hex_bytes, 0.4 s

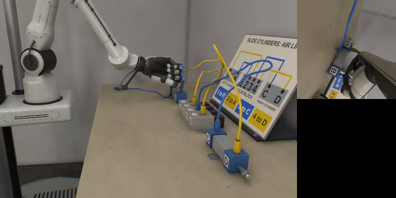R 150 256 1072, 83 34 -44, 44 8 89, 0, tips 25 51 154, 26 80 156, 9 64 89, -14 62 79, -32 59 72. Base. Camera 332, 0 28 96, 100 0 0

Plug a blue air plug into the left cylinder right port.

7907FE7D9800800800FFF7F47BA82C7EB83982B80080D7EB7FA8057F4800800800800800800
